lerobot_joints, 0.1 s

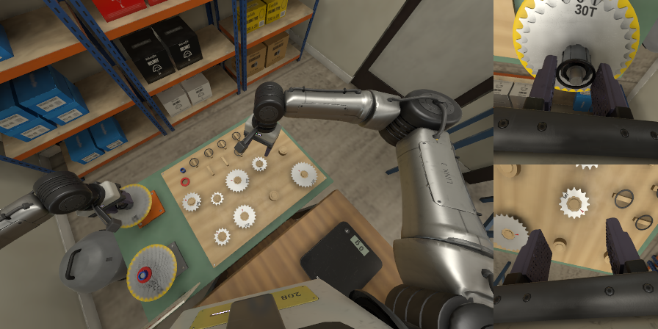R joints 82 35 -89 109 92 -85 -67, 459 -98 202, -13 11 -99, 64 77 0, 62. L joints 91 79 -110 127 78 -75 74, 368 375 153, 1 0 -100, -41 91 0, 41. Torso joints 396. Base. Camera 215 -11 691, 35 -7 -93, -19 -98 0
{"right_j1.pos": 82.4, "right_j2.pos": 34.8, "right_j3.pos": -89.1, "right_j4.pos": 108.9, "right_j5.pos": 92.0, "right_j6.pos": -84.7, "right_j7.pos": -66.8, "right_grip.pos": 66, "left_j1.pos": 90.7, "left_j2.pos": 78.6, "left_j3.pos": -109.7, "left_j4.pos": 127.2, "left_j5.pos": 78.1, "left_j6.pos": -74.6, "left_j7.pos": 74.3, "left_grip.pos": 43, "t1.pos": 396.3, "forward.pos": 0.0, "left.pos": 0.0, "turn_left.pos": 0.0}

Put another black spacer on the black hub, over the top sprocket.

{"right_j1.pos": 82.4, "right_j2.pos": 34.8, "right_j3.pos": -89.1, "right_j4.pos": 108.9, "right_j5.pos": 92.0, "right_j6.pos": -84.7, "right_j7.pos": -66.8, "right_grip.pos": 66, "left_j1.pos": 90.2, "left_j2.pos": 78.5, "left_j3.pos": -109.9, "left_j4.pos": 127.0, "left_j5.pos": 77.7, "left_j6.pos": -74.1, "left_j7.pos": 74.3, "left_grip.pos": 35, "t1.pos": 396.3, "forward.pos": -0.1, "left.pos": 0.2, "turn_left.pos": 0.0}
